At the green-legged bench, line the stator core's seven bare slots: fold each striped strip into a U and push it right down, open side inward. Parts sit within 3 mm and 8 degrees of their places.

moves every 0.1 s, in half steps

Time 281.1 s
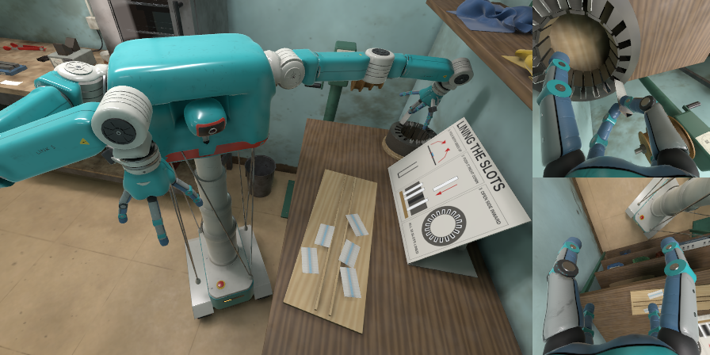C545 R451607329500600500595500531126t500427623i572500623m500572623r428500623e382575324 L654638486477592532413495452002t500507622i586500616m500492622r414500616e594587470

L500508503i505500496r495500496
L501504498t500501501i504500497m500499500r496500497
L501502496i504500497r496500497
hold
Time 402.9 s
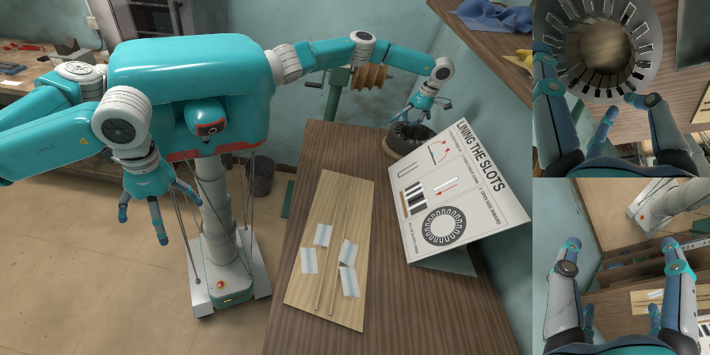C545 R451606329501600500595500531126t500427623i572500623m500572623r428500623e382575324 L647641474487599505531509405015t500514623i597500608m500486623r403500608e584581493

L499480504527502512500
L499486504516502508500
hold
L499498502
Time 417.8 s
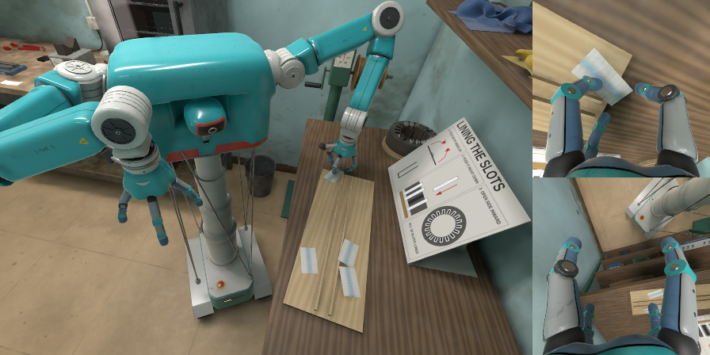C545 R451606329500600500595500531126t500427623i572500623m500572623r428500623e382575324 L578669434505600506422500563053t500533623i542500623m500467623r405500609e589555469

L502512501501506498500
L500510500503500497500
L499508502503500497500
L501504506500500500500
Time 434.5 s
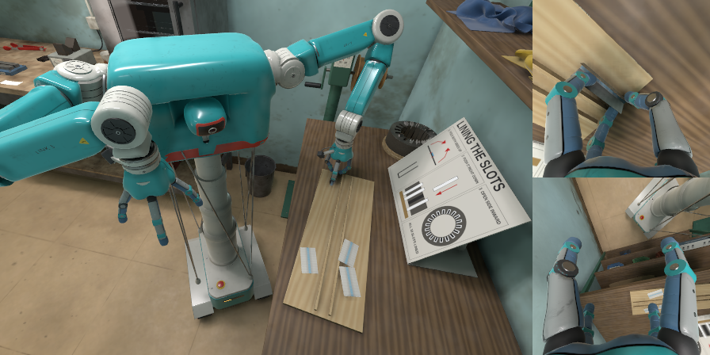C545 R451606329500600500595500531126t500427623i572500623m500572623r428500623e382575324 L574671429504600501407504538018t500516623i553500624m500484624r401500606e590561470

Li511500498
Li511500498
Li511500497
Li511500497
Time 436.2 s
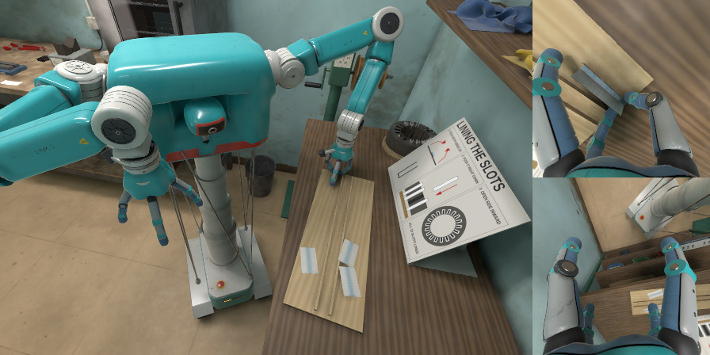C545 R451606329500600500595500531126t500427623i572500623m500572623r428500623e382575324 L574671429501600497407502538018t500516623i590500612m500484624r401500606e590559470

Lt500496500i503500498m500504500
Li504500497
Lt500496499m500505499
Lt500496499m500507498
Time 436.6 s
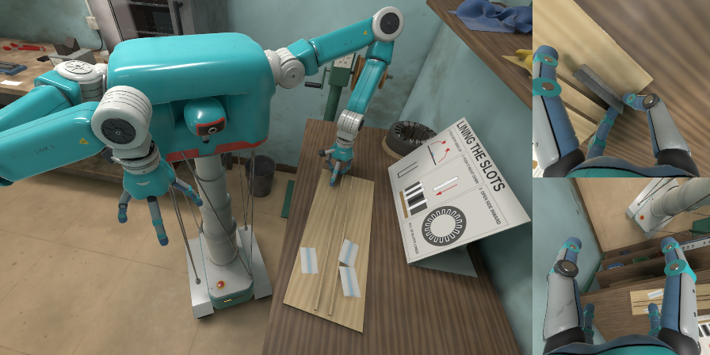C545 R451606329500600500595500531126t500427623i572500623m500572623r428500623e382575324 L574671429501600497407502538012t500512623i593500610m500487624r401500606e590559470

Lt500496499i503500498m500507497
hold
Lt500500499i503500498m500503498
Lt500502500i503500498m500499500
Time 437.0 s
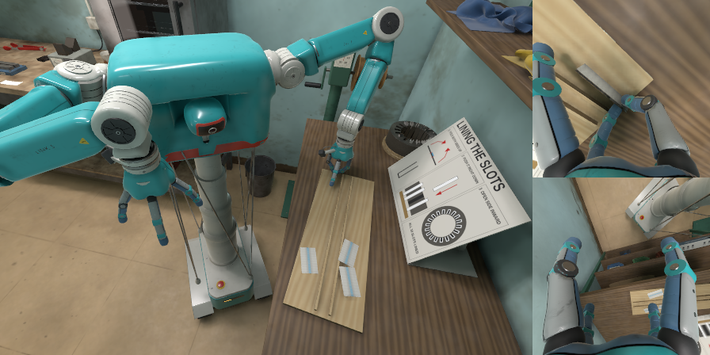C545 R451606329500600500595500531126t500427623i572500623m500572623r428500623e382575324 L574671429501600497407502538003t500509623i596500608m500493622r401500606e590559470

Lt500504501m500494502
Lt500505501m500492503
Lt500503501m500492503
Lt500499500m500499501
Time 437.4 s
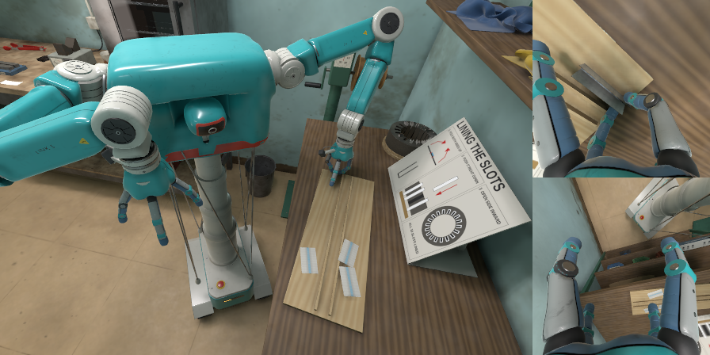C545 R451606329500600500595500531126t500427623i572500623m500572623r428500623e382575324 L574671429501600497407502538016t500515624i598500606m500485624r401500606e590559470

Lm500502499
Lm500504499
Lt500498499m500503499
Lt500497499
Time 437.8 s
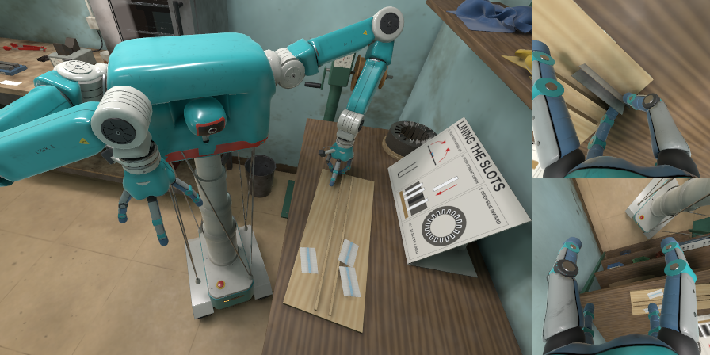C545 R451606329500600500595500531126t500427623i572500623m500572623r428500623e382575324 L574671429501600497407502538012t500513624i598500606m500487624r401500606e590559470

Lt500497499m500503499
Lt500497499m500503498
Lm500504498
Lt500499500
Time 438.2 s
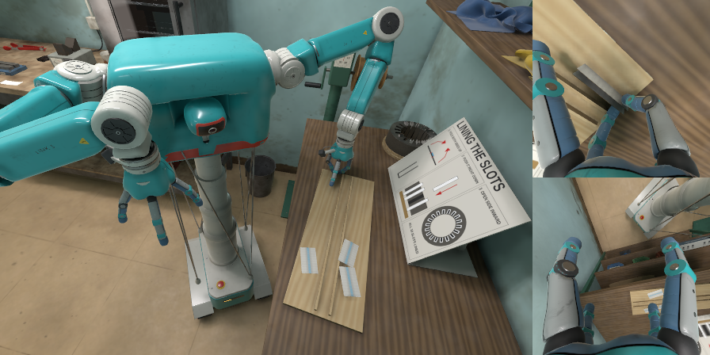C545 R451606329500600500595500531126t500427623i572500623m500572623r428500623e382575324 L574671429501600497407502538007t500510623i598500606m500489623r401500606e590559470

Lt500501500m500502499
Lt500503500m500499500
Lt500504501m500505500
hold
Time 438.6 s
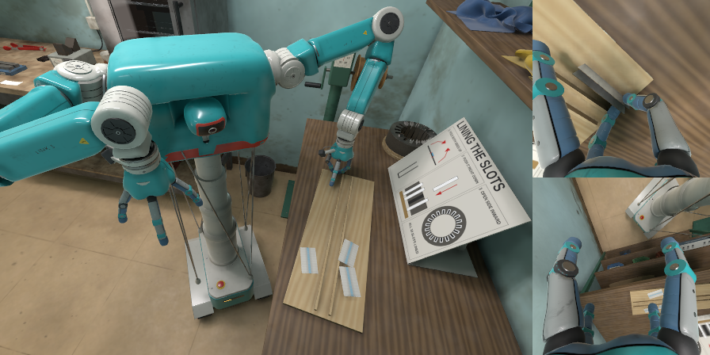C545 R451606329500600500595500531126t500427623i572500623m500572623r428500623e382575324 L574671429501600497407502538009t500513623i598500606m500490622r401500606e590559470

Lt500499500
Lt500497499m500505499
Lt500495499
Lt500494498m500503500
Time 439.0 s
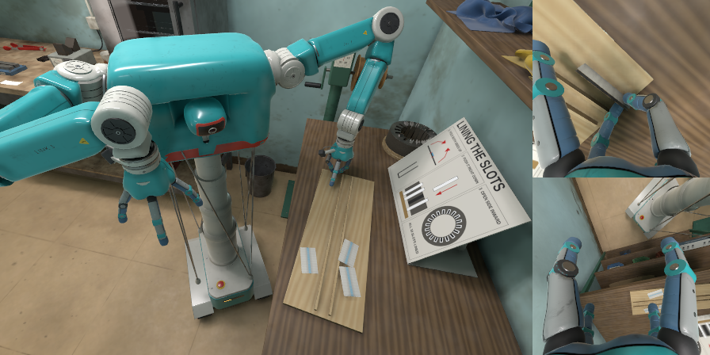C545 R451606329500600500595500531126t500427623i572500623m500572623r428500623e382575324 L574671429501600497407502538003t500512623i598500606m500495623r401500606e590559470

Lm500501500
Lm500499501
Lt500499499m500498500
Lt500502500m500496500
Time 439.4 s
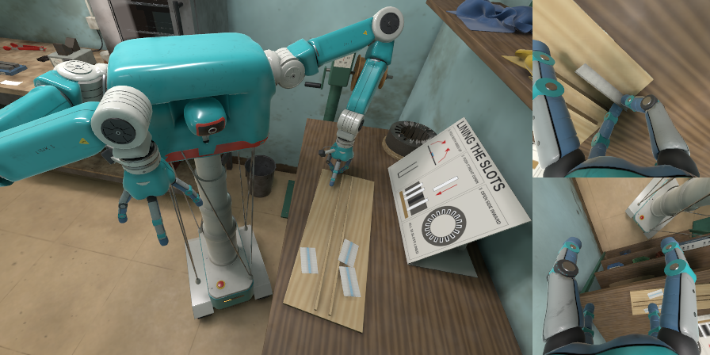C545 R451606329500600500595500531126t500427623i572500623m500572623r428500623e382575324 L574671429501600497407502538002t500509622i598500606m500493624r401500606e590559470

Lt500505500m500495500
Lt500506501
Lm500501499
Lt500500501m500503499
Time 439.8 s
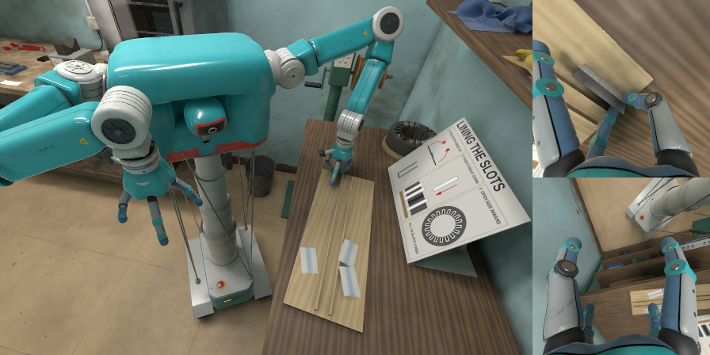C545 R451606329500600500595500531126t500427623i572500623m500572623r428500623e382575324 L574671429501600497407502538012t500515623i598500606m500489624r401500606e590559470

Lt500497500m500504499
Lt500495500m500504500
Lt500494499m500505500
Lt500494499
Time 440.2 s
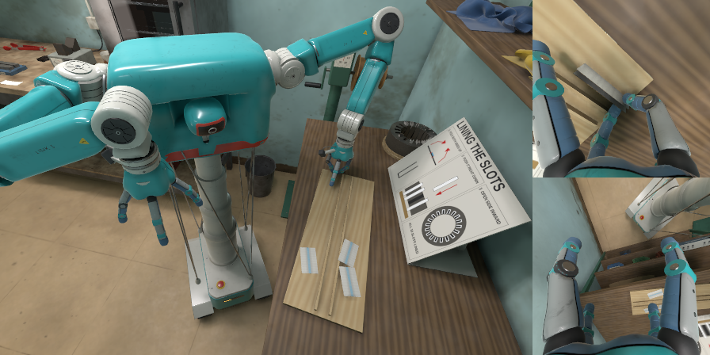C545 R451606329500600500595500531126t500427623i572500623m500572623r428500623e382575324 L574671429501600497407502538005t500511623i598500606m500493624r401500606e590559470

Lm500505498
Lt500499499m500504497
Lt500502498m500501498
L499500502502500501500t500506499m500498500
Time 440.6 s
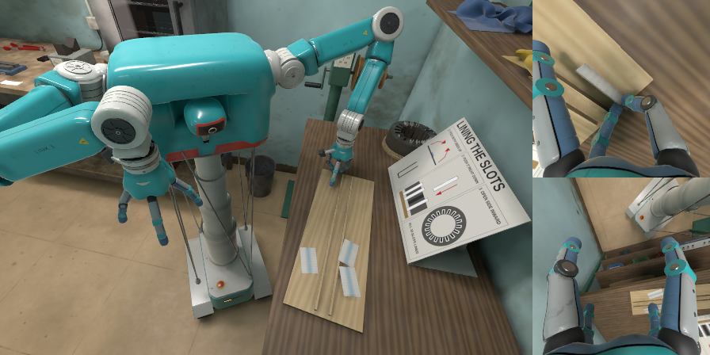C545 R451606329500600500595500531126t500427623i572500623m500572623r428500623e382575324 L574671429501600497407502538002t500510623i598500606m500495623r401500606e590559470

Lt500506499m500497500
L497500503t500505500m500497500
L497498503499500502500t500500501
Lt500497501m500501500
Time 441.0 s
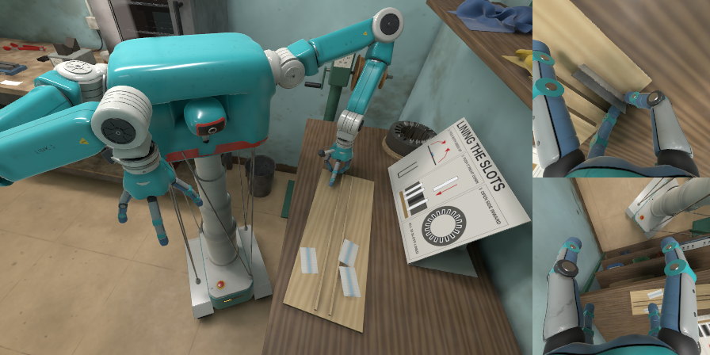C545 R451606329500600500595500531126t500427623i572500623m500572623r428500623e382575324 L573672429500600497407501538011t500516622i598500606m500491623r401500606e590559470

L499498502t500496501
Lt500495500m500503500
Lt500494500m500504500
Lt500494499m500505499
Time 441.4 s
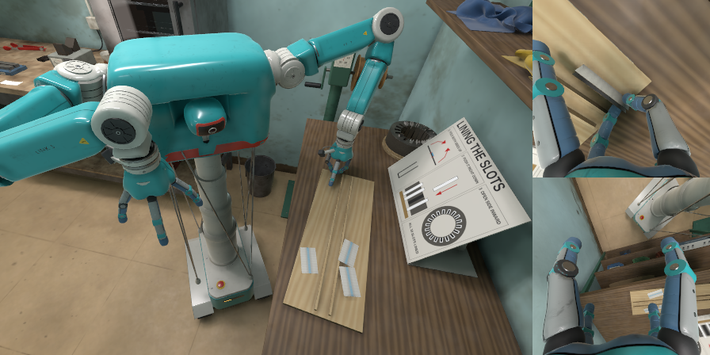C545 R451606329500600500595500531126t500427623i572500623m500572623r428500623e382575324 L573672429500600497407501538005t500511624i598500606m500492624r401500606e590559470

Lm500506498
Lt500498499
Lt500500499m500504497
Lt500502499m500501499
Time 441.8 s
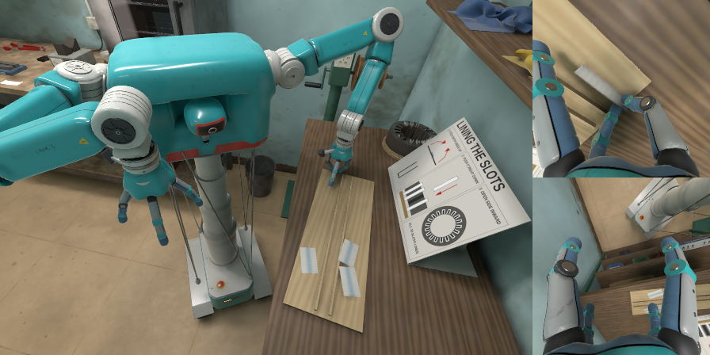C545 R451606329500600500595500531126t500427623i572500623m500572623r428500623e382575324 L573672429500600497407501538002t500509624i598500606m500494624r401500606e590559470

Lt500502498m500499499
Lt500502498
Lt500501499m500498499
Lt500499501m500500499
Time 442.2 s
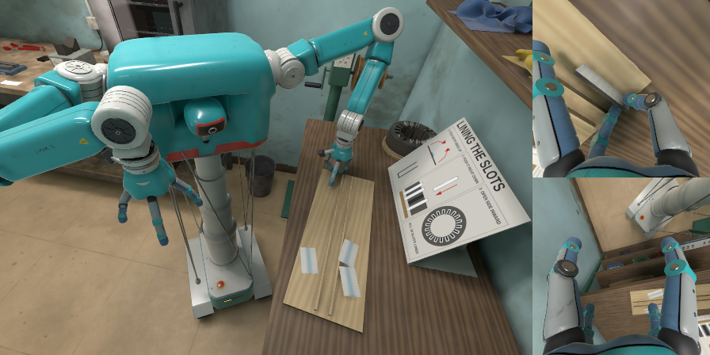C545 R451606329500600500595500531126t500427623i572500623m500572623r428500623e382575324 L573672429500600497407501538006t500512622i598500606m500493623r401500606e590559470

Lt500496501m500502498
Lt500495501m500505498
Lt500495501m500506498
Lt500496501m500505500
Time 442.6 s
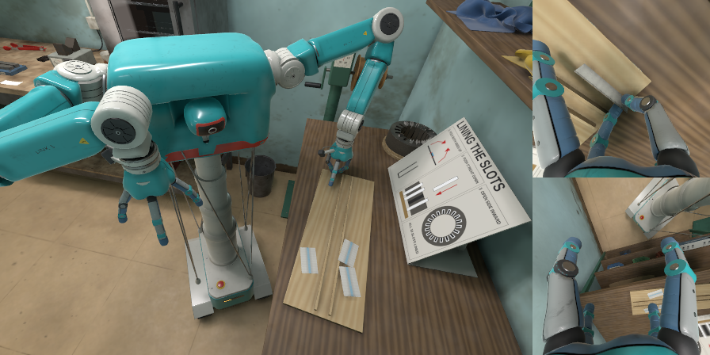C545 R451606329500600500595500531126t500427623i572500623m500572623r428500623e382575324 L573672429500600497407501538002t500509624i598500606m500494622r401500606e590559470

Lt500497500
Lt500500499
Lt500506500m500507497
Lm500505497
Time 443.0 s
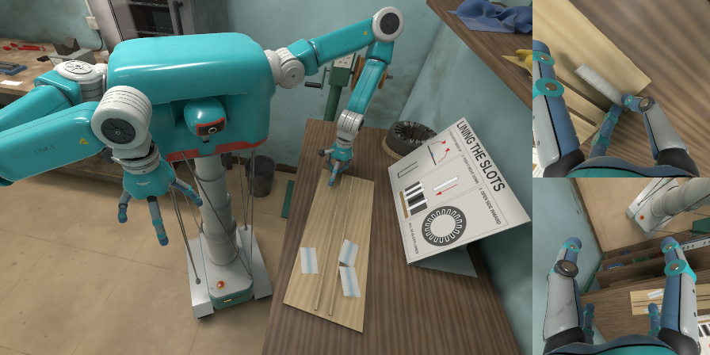C545 R451606329500600500595500531126t500427623i572500623m500572623r428500623e382575324 L573671429500600497407501538002t500511625i598500606m500495623r401500606e590559470

L502492501503500500500t500506499m500502498
L503480500
L507464501506500499500t500494498m500496501
L512452505510500498500t500490498m500495501
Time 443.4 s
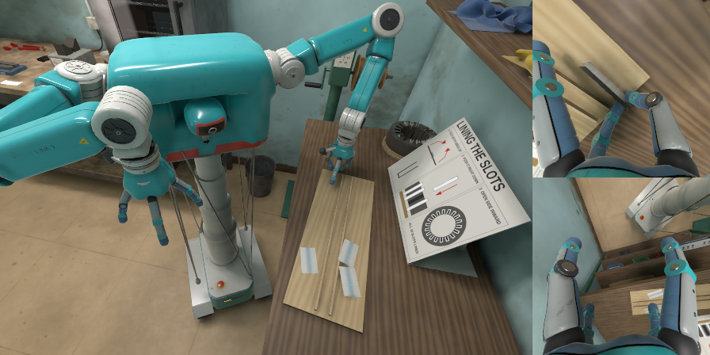C545 R451606329500600500595500531126t500427623i572500623m500572623r428500623e382575324 L574668429500600500407500538006t500515624i598500606m500496622r401500606e588555469

L519444511511500496500t500492499m500495500
L527440517509500495500t500491498m500497500
L538444524508500496500t500494499m500500499
L542454527507500498500t500498499m500504499
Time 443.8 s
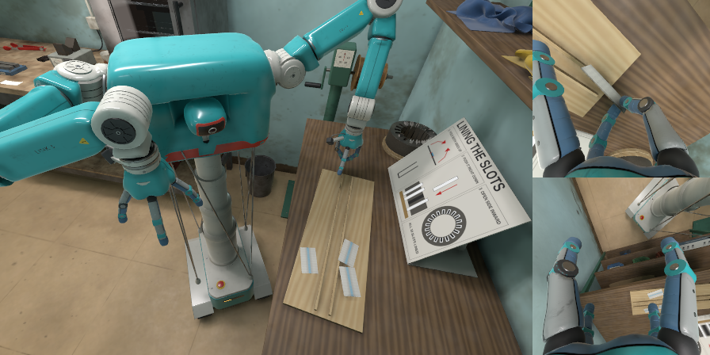C545 R451606329500600500595500531126t500427623i572500623m500572623r428500623e382575324 L580656433503600507407500538002t500506623i598500606m500490623r401500606e581541467

L535470521t500504500m500505500
L518486510t500506500
Lt500506500m500505500
L499498502t500502500m500503498
